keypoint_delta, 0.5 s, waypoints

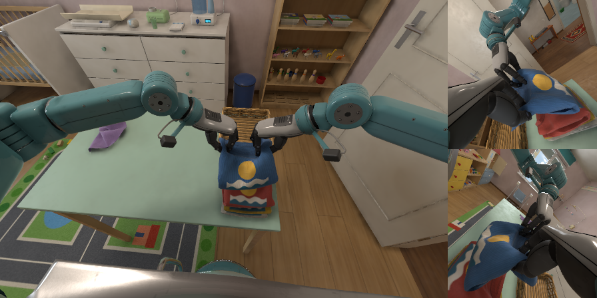R 101 380 288, -14 99 5, -94 -15 32, 2, tips 16 32 125, 23 50 126, 2 49 126. L 3 380 297, 12 99 1, -98 12 -16, 1, tips 14 -36 125, 18 -53 126, 5 -52 126. Base. Camera 1380, 0 79 61, 100 0 0

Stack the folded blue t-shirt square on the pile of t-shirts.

R521552465495498505505499506t501524491i496484493m503491495 L522552483506500499497500493t504476490i501516493m500510495 B500500500
